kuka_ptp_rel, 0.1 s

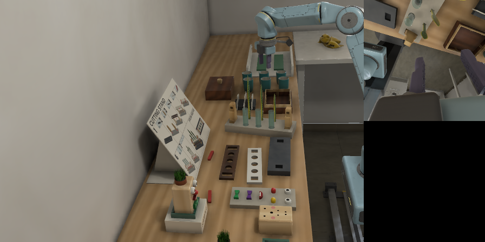R joints 64 26 43 80 -47 98 -82, 472 -299 305, 0 0 -100, 51 -86 0, 52. Torso joints 495. Camera 439 1421 959, 22 -86 -46, -98 -19 -11

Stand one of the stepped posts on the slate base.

PTP_REL {A1 -2.28, A2 2.72, A3 0.08, A4 -2.62, A5 -1.96, A6 0.61, A7 -2.67}
GRIP(48.5)
